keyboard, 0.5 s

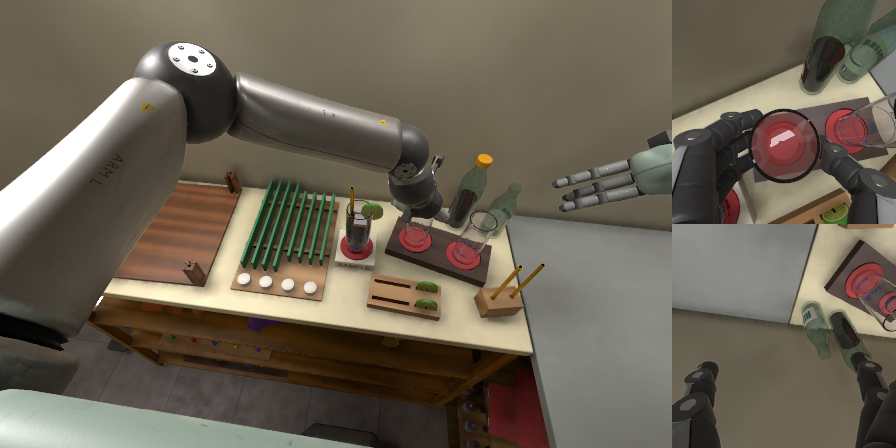R 517 451 424, -5 91 41, -99 0 -13, 126, tips 0 -75 145, 23 102 129, 0 74 147, -23 103 129. L 201 568 485, 34 82 46, 79 2 -62, 53, tips 0 36 145, 23 -29 147, 0 -35 147, -23 -30 146. Base. Head 8 52. Camera 722, 0 79 61, 100 0 0

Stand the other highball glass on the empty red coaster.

R> x29 thumb 0 14 1 middle 0 -17 0 L> z5 thumb 0 10 1 index 0 -4 0 middle 0 -8 1 ring 0 -6 0
